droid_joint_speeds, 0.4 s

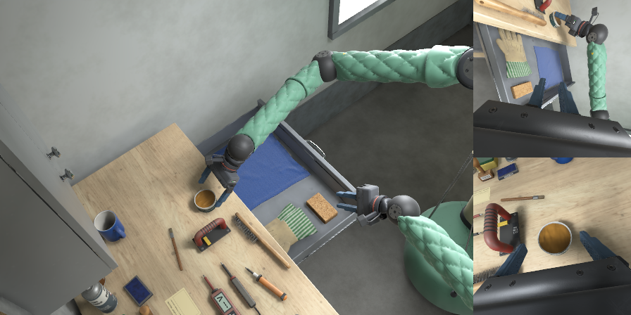R joints 42 61 -37 91 -130 57 26, 918 -595 965, 70 -5 -71, -7 -100 0, 104. L joints 85 23 -95 119 -138 37 103, 634 -252 1064, 30 -81 -50, -41 -59 70, 26. Torso joints 706. Camera 1169 211 2376, -24 -51 -83, -81 58 -12

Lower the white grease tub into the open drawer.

[-0.01, -0.10, -0.03, -0.15, -0.05, -0.10, -0.05, 0.05, 0.00, 0.00, 0.00, 0.00, 0.00, 0.00, 0.00, 0.76, 0.000]
